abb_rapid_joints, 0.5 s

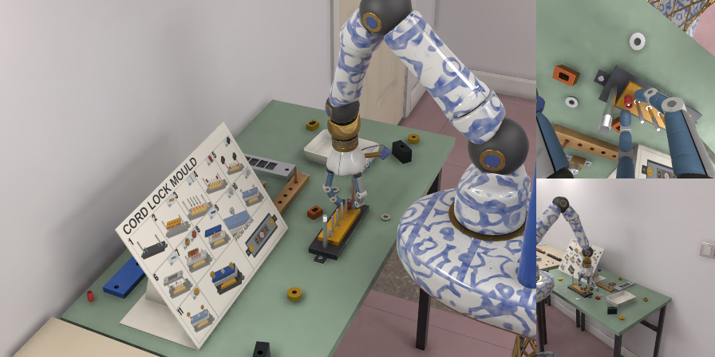R joints -4 38 -21 124 26 25 -128, 405 -94 52, -6 -2 -100, -1 100 -2, 94, tips 0 -118 121, 21 12 149, -20 11 148. Torso joints 584. Base. Camera -198 1341 1209, 41 -71 -57, -88 -46 -5
MoveAbsJ [-3.8,37.9,-20.6,124.1,25.8,25.4,-127.7], vmax, fine, tool0;
g_MoveTo 93.9;
Set_thumb [0.0,-118.3,121.1];
Set_index [20.8,11.6,148.5];
Set_middle [-19.7,11.2,148.1];
Set_torso [583.7];
Set_base [0.0,0.0,0.0];

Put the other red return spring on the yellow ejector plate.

MoveAbsJ [-5.1,36.1,-22.0,124.3,24.8,27.1,-126.2], vmax, fine, tool0;
g_MoveTo 94.2;
Set_thumb [0.0,-115.4,124.1];
Set_index [21.6,12.2,147.1];
Set_middle [-22.1,12.9,147.3];
